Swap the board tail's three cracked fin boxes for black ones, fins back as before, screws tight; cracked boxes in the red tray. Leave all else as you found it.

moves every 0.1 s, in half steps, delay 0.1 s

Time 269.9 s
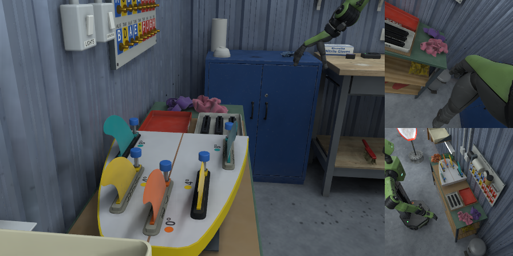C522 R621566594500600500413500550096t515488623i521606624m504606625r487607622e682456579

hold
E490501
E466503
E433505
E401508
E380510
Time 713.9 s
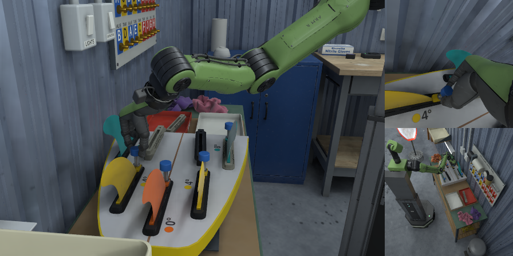C522 R470584425500600500426500568011t515528625i515565626m506544574r490540566e541546460

Rt501511497
Rm500500497r500500497
Rm500500497r500500497
Rm500500497r500500497
Rm500500497r500500497
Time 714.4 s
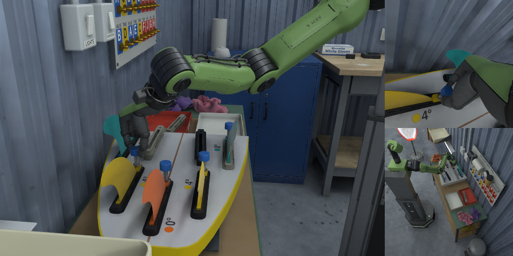C522 R470584425500600500426500568010t515529624i515565626m506544569r490540561e541546460

hold
Rm500500497r500501497
hold
Rm500500497
Rm500500497r500501499
hold
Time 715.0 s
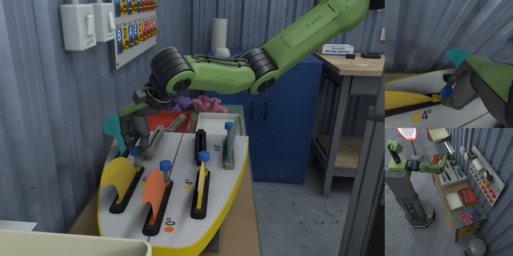C522 R470584425500600500426500568010t515529624i515565626m506544565r490541557e541546460

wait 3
Rm500501499r500501499
hold
hold
Rt501505499i501495499m500499502r500499501
Rt500496500i500504500m500499503r500499503
Rt498495500i501504500m500499503
Rt493497500i507502500m500500503r500499503
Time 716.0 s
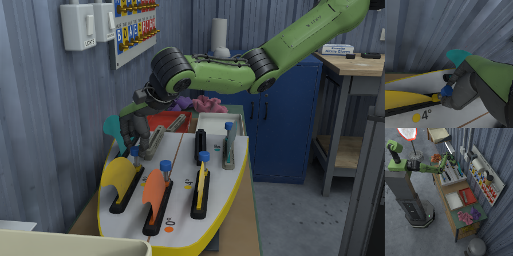C522 R470584425500600500426500568013t515527624i515567626m506544565r490542557e541546460

Rt487502500i512498500
Rt486507500i514494500m500500502r500500502
Rt491508500i509493500
Rt499509500i502492499m500500501r500500501
Rt506511499i495489498m500500501
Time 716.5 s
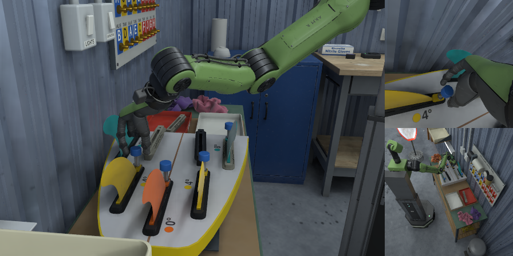C522 R470584425500600500426500568006t499532625i531562626m506544568r490542560e541546460

Rt509511499i493488497r500500501
Rt509506500i494492498m500500501
Rt510506499
Rt510506499i495493497
Rt511507498i494493496
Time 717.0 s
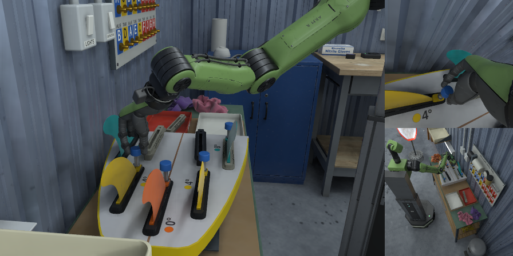C522 R470584425500600500426500568003t503534625i527560626m506544569r490542561e541546460

Rt511507497i493492496
Rt511508497i493491497
Rt511510497i494490497
Rt510511497i496489497m500500501
hold
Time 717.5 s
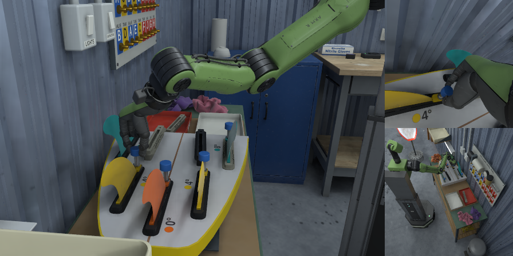C522 R470584425500600500426500568010t513529625i517564626m506544569r490542561e541546460

Rt502499500i498501500
Rt501496500i499504500
Rt500495500i499504500r500500501
Rt496497499i504503499
Rt488501500i510499500
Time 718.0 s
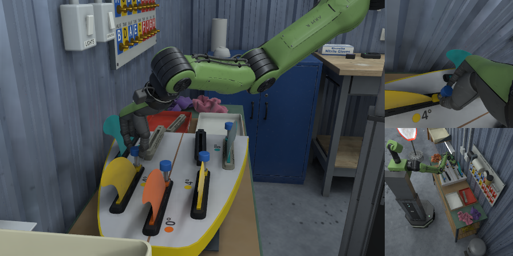C522 R470584425500600500426500568016t516525625i515568626m506544570r490542562e541546461

Rt484506500i514495500
Rt486508500i512493500
Rt495509499i506492499
Rt504510499i498490498
Rt509511499i494488498
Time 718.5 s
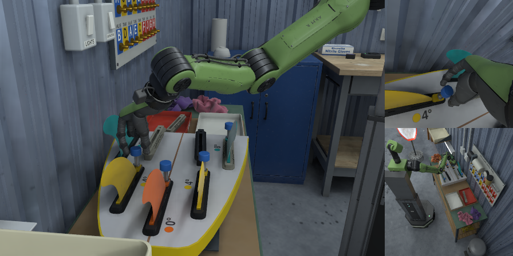C522 R470584425500600500426500568003t499534624i531560626m506544570r490542562e541546460

Rt510506500i494492498
hold
Rt510505499i495493497
Rt510506499i494493497
Rt511507498i493492497
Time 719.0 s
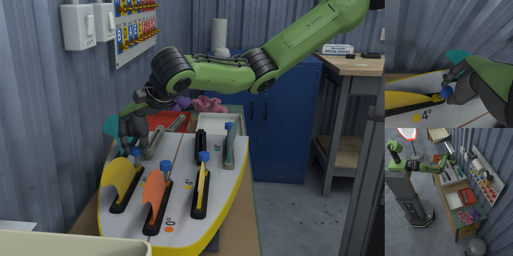C522 R470584425500600500426500568004t504533625i526561626m506544570r490542562e541546460

Rt511508497i493492496
Rt512509497i494491497
Rt511510497i495490497
Rt509511497
Rt504500500i498500500
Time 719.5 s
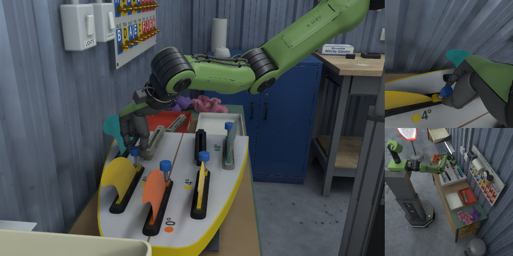C522 R470584425500600500426500568010t514529625i516565626m506544570r490542562e541546461

Rt502497500i499502500
Rt501495500i499504500
Rt498496499i501503499
Rt491499499i508501499
Rt485504500i513497500
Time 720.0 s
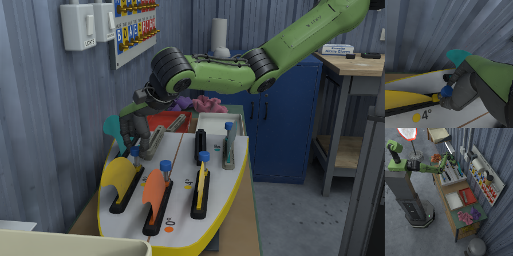C522 R470584425500600500426500568017t513525624i518569626m506544570r490542562e541546460

Rt485508500i514493500
Rt491508500i508492500
Rt500509500i501491499
Rt507511499i495489498
Rt510511499i494489497
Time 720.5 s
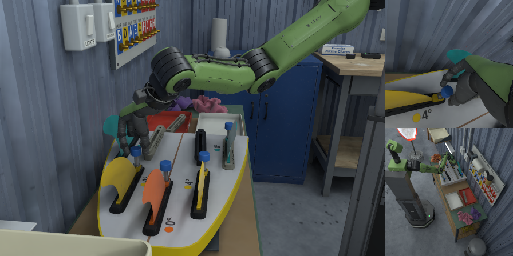C522 R470584425500600500426500568002t500535625i530559626m506544570r490542562e541546460

Rt510506500i495492498
Rt510505499i495493497
Ri494493497
Rt510506498i493493497
Rt511507498i493492497
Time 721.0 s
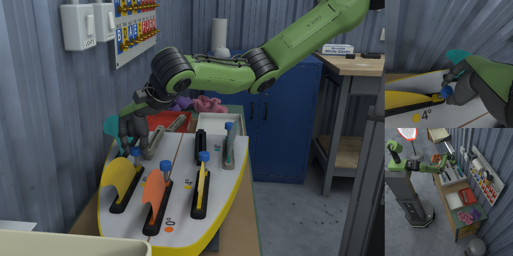C522 R470584425500600500426500568004t504533625i526561626m506544570r490542562e541546460

Rt512508497i494491496
Rt511510497i494490497
Rt510511497
hold
Rt503499499i499501499
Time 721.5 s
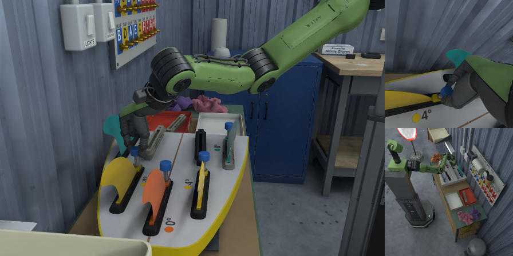C522 R470584425500600500426500568010t515529625i516565626m506544570r490542562e541546461

Rt501495499i499504499
Ri499504500
Rt494498500i505502500
Rt487502500i511498500
Rt484506500i515494500
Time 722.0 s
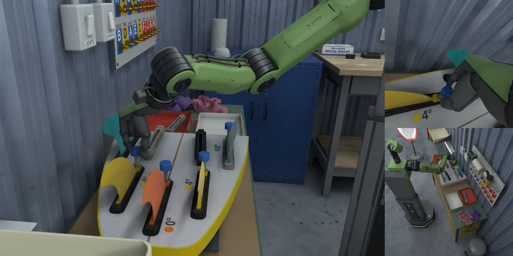C522 R470584425500600500426500568016t512525624i518568626m506544570r490542562e541546460

Rt488508500i511493500
Rt497509500i504492499
Rt505511499i497490498
Rt509511499i493489497
Rt509506500i494492498
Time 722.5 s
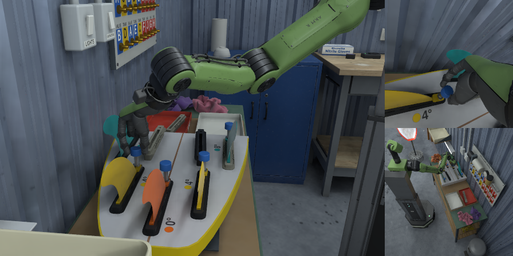C522 R470584425500600500426500568000t501536624i529559625m506544570r490542562e541546460

Rt509506500
Rt510506499i495493497
Rt510506498i494492497
Rt511507498i493492497
Rt512508497i494491496
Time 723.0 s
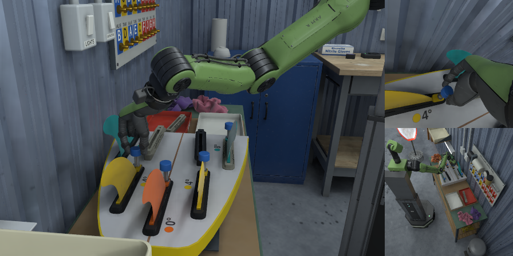C522 R470584425500600500426500568005t505532625i525562626m506544570r490542562e541546460

Rt512509497i494491497
Rt511511497i495490497
hold
Rt503499500i498500500
Rt501496500i499503500
